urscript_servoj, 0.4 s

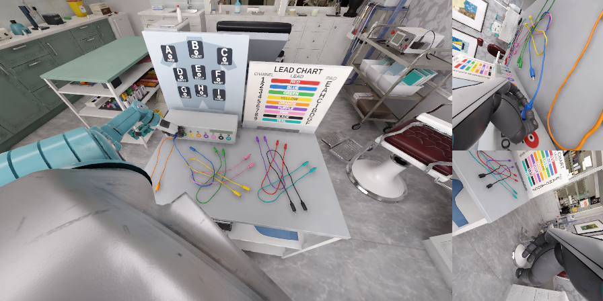R joints 99 83 -114 133 35 -50 29, 428 -340 179, 24 -34 -91, 82 57 0, 24, tips 15 27 124, 21 66 125, 4 66 125. L joints -1 57 18 51 101 -69 -119, 352 643 32, 31 22 -92, -55 84 1, 1, tips 19 -36 105, 19 -58 107, 6 -45 62. Torso joints 350. Base. Head 43 50. Camera 108 51 602, 47 44 -76, 68 -73 0
servoj([1.7309, 1.4427, -1.9953, 2.3224, 0.6079, -0.8653, 0.5116]) # right
rq_move(191) # right
set_thumb([0.015, 0.027, 0.124]) # right
set_index([0.021, 0.066, 0.125]) # right
set_middle([0.004, 0.066, 0.125]) # right
servoj([-0.0135, 0.9974, 0.3209, 0.8971, 1.7547, -1.2055, -2.0845]) # left
rq_move(253) # left
set_thumb([0.019, -0.036, 0.105]) # left
set_index([0.019, -0.058, 0.107]) # left
set_middle([0.006, -0.045, 0.062]) # left
set_torso([0.350])
set_base([0.000, 0.000, 0.0000])
set_head([0.7524, 0.8709])

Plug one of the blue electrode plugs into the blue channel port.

servoj([1.7308, 1.4346, -1.9947, 2.3199, 0.6082, -0.8695, 0.5155]) # right
set_middle([0.004, 0.067, 0.125]) # right
servoj([0.0535, 1.0055, 0.2887, 0.8372, 1.7473, -1.2111, -2.1070]) # left
rq_move(255) # left
set_thumb([0.020, -0.053, 0.095]) # left
set_index([0.022, -0.041, 0.097]) # left
set_middle([0.006, -0.045, 0.063]) # left
set_base([0.000, 0.000, -0.0003])
